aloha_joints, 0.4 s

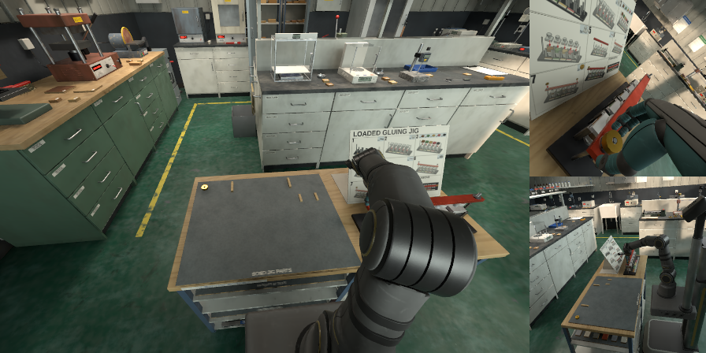R joints 18 7 -8 108 -40 52 82, 408 -257 141, 0 0 -100, 8 -100 0, 38, tips 13 14 105, 18 65 105, 3 65 105. Torso joints 374. Base. Camera 23 150 633, 74 -8 -67, -10 -99 0
[0.313, 0.121, -0.132, 1.888, -0.698, 0.907, 1.430, 0.47, 0.013, 0.014, 0.105, 0.018, 0.065, 0.105, 0.003, 0.065, 0.105, 0.374, 0.000, 0.000, 0.000]

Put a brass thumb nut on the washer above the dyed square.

[0.342, 0.048, -0.136, 1.903, -0.637, 0.833, 1.193, 0.47, 0.013, 0.013, 0.105, 0.018, 0.064, 0.105, 0.003, 0.065, 0.105, 0.374, 0.000, 0.000, 0.000]
